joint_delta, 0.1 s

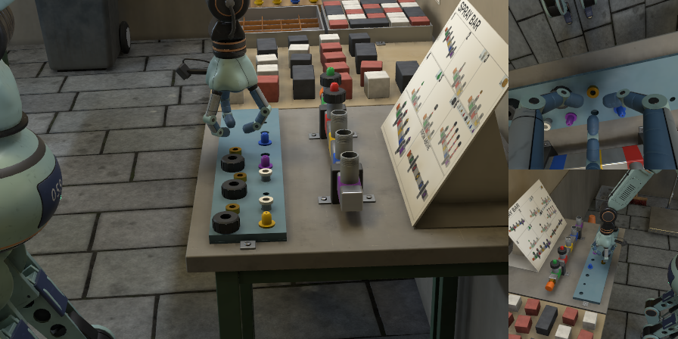R joints -7 23 119 -2 30 -39, 403 52 61, 0 0 -100, 68 73 1, 31, tips 0 -24 133, 21 12 133, -21 11 133. Torso joints 282. Base. Camera 447 -1407 647, -1 91 -41, 100 -1 -4

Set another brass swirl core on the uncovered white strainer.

R500524501499476501499t500500500i500500500m500500500 B500500500
